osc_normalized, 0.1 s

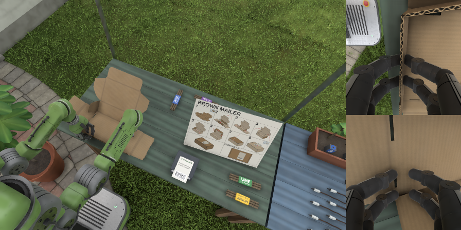R 535 -113 30, 5 35 -94, 1 94 35, 15, tips 18 -16 146, 18 16 147, -18 16 147, -18 -16 146. L 416 47 56, 2 -18 -98, 100 0 2, 0, tips 18 6 145, 18 -6 145, -18 -8 143, -18 5 145. Base. Camera 201 -523 1079, 45 17 -88, 42 -91 3

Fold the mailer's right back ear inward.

[-0.089, -0.118, 0.013, 0.050, 0.022, 0.015, 0.70, 0.000, -0.006, 0.000, 0.000, 0.000, 0.000, 0.000, 0.009, 0.001, 0.000, 0.000, 0.000, -0.004, -0.004, 0.002, 0.000, 0.000, 0.000, 1.00, 0.000, 0.000, 0.000, 0.000, 0.000, 0.000, 0.000, 0.000, 0.000, 0.000, 0.000, 0.000, 0.000, 0.000, 0.000]
